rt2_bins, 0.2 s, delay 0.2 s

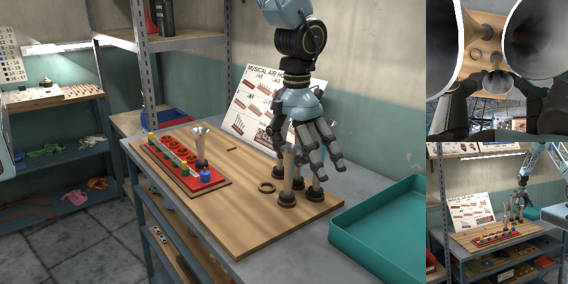R 731 -114 163, 0 0 -100, 6 -100 0, 30, tips 0 -27 174, 30 116 163, 0 26 177, -30 113 167. Base. Camera 211 -593 523, 48 77 -42, 84 -54 -4

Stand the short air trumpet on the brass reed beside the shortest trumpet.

0 124 132 150 127 128 133 231 128 128 128 128 124 130 128 128 128 128 128 128 128 128 128
